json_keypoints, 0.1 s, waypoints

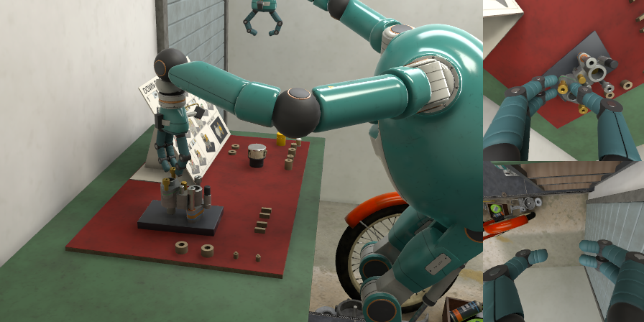R 540 -526 298, 1 0 -100, 100 1 1, 42, tips 0 -30 129, 12 29 130, -12 29 130. L 608 341 134, 0 -1 -100, -75 66 -1, 18, tips 0 18 146, 12 -17 147, -12 -17 147. Base. Camera 262 1387 610, 16 -91 -39, -98 -19 2
{"right": {"points": [539.0, -525.7, 417.6, 508.8, -526.2, 297.3, 571.2, -525.7, 297.8], "thumb": [0.0, -30.4, 129.0], "index": [11.5, 29.0, 130.3], "middle": [-11.5, 29.4, 130.4]}, "left": {"points": [607.4, 341.8, 253.6, 593.3, 353.5, 133.4, 622.0, 328.2, 133.7], "thumb": [0.0, 18.3, 145.8], "index": [11.5, -17.2, 146.7], "middle": [-11.5, -17.0, 146.6]}, "base": [0.0, 0.0, 0.000]}

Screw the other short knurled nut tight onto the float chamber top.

{"right": {"points": [539.6, -526.3, 417.6, 509.4, -525.4, 297.5, 570.5, -525.5, 297.7], "thumb": [0.0, -30.0, 129.0], "index": [11.5, 28.9, 130.4], "middle": [-11.5, 29.1, 130.3]}, "left": {"points": [605.6, 343.8, 253.5, 603.1, 352.3, 133.4, 609.6, 333.4, 133.6], "thumb": [0.0, 1.5, 140.0], "index": [11.5, -4.7, 142.7], "middle": [-11.5, -4.6, 142.7]}, "base": [0.2, -0.6, 0.000]}
